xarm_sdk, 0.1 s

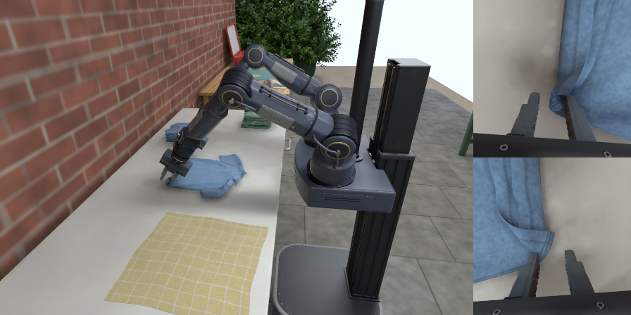R 672 -121 830, 53 5 -85, 85 0 53, 30. L 673 109 831, 53 -6 -85, -85 1 -53, 30. Base. Camera 212 1088 1457, 16 -88 -46, -99 -17 -3
right.set_servo_cartesian([671.6, -121.4, 829.8, 148.1, -2.4, 91.4])
right.set_gripper_position(232)
left.set_servo_cartesian([673.3, 108.8, 830.9, -148.0, -2.4, -92.4])
left.set_gripper_position(232)
base.move(0.0, 0.0, 0.0)

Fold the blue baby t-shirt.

right.set_servo_cartesian([687.7, -126.5, 832.9, 148.0, -2.4, 91.3])
left.set_servo_cartesian([689.4, 113.8, 833.0, -148.0, -2.4, -92.4])
